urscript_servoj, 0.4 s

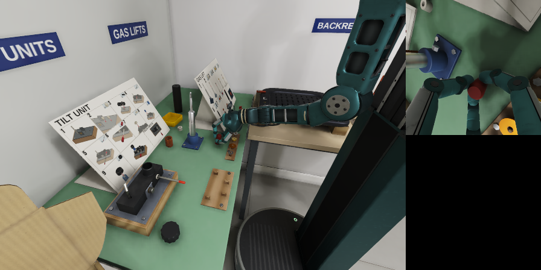R joints 46 -10 76 98 -34 70, 409 -180 37, 56 -10 -82, -80 16 -57, 14, tips 0 -8 149, 16 9 151, -16 9 151. Torso joints 811. Base. Camera 355 516 529, 14 -81 -57, -99 -16 -1
servoj([0.7982, -0.1679, 1.3243, 1.7154, -0.5956, 1.2216])
rq_move(231)
set_thumb([0.000, -0.008, 0.149])
set_index([0.016, 0.009, 0.151])
set_middle([-0.016, 0.009, 0.151])
set_torso([0.811])
set_base([0.000, 0.000, 0.0000])

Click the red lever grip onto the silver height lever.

servoj([0.7394, -0.2292, 1.4454, 1.6439, -0.6052, 1.1727])
rq_move(215)
set_thumb([0.000, 0.016, 0.133])
set_index([-0.021, -0.011, 0.121])
set_middle([0.020, -0.010, 0.123])
set_base([0.000, 0.000, -0.0004])
